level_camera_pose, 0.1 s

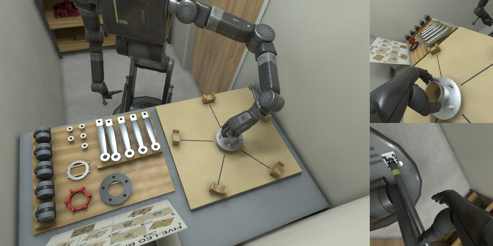R -345 1314 1055, 64 54 55, -68 72 9, 96, tips 15 -12 123, 21 106 124, 4 106 125, -12 107 122, -28 104 102. L 298 843 513, 6 100 0, 95 -6 31, 51, tips 16 -12 124, 24 -78 125, 6 -79 125, -10 -43 56, -22 -42 51. Base. Camera 1776, 9 84 54, 99 -11 0
R414829514564554555432572509096t500500500i500500500m500500500r500500500l500500500 L575711378506600500595494531051t500500500i500500500m500500500r500500500l500500500 B500500500

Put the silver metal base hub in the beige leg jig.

L575711378502600498595499531037t502471494i498516497m500516496r500501500l501501501
